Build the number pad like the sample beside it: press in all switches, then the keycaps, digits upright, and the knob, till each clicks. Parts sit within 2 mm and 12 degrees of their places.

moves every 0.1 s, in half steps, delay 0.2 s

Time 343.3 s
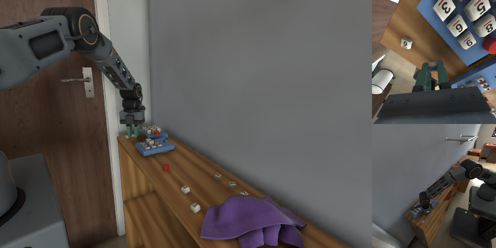C517 R441575445500600500600500500017e429480374

R576482421499454498500
R576494421499452498500
R571502426500456500500
R552510446500468500500
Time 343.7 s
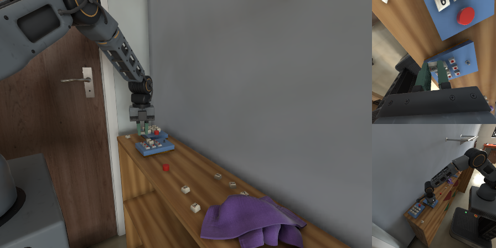C517 R456568430500600500595500532017e436467365

R530516470498482500500
R511512488498492500500
hold
hold
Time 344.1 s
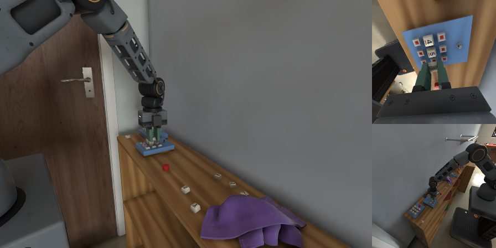C517 R467570418500600500584500554017e441464359

R500500502
hold
R500508500
R500516502
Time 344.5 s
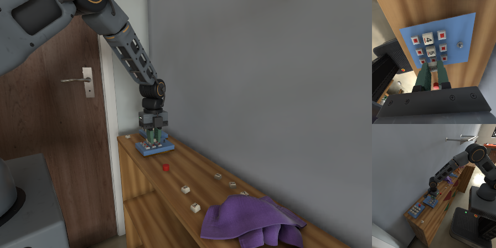C517 R468571417500600500583500555017e442464359

R500516502
R500512500
R500510500
R500510500
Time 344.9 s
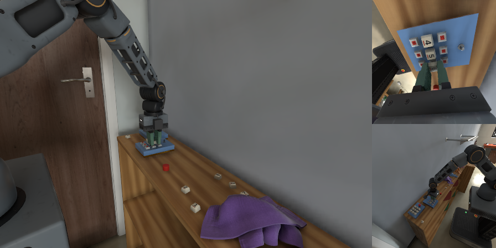C517 R468573418500600500583501555017e442466361

R500510500
R500518500
R500524500
R500526502
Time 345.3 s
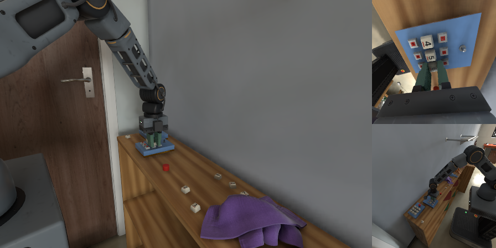C517 R468575417500600500583500555017e442467361

hold
hold
R502524500
hold
